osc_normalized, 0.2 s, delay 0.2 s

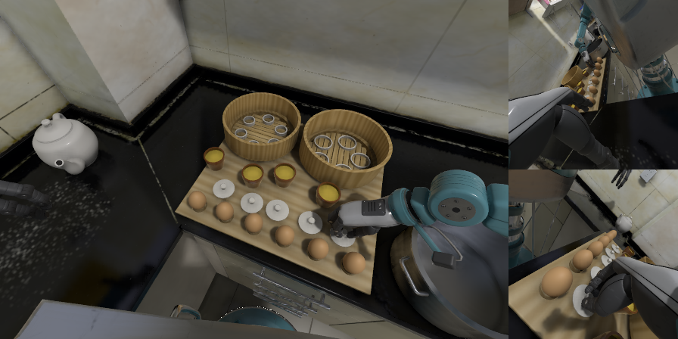R 351 -177 34, 0 0 -100, 18 98 0, 8, tips 15 34 124, 21 57 126, 4 57 125. L 241 411 211, 1 0 -100, -37 93 0, 96, tips 15 12 123, 21 -106 124, 4 -106 125. Base. Head 6 54. Camera 147 8 535, 58 6 -81, 11 -99 0

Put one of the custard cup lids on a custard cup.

[0.000, -0.001, 0.086, 0.000, 0.000, 0.000, 1.00, 0.000, -0.007, 0.001, 0.004, -0.007, -0.007, 0.000, 0.000, 0.000, 0.000, 0.000, 0.000, 0.000, 0.000, 0.000, -1.00, 0.000, 0.000, 0.000, 0.000, 0.000, 0.000, 0.000, 0.000, 0.000, 0.000, 0.000, 0.000, 0.000, 0.000]
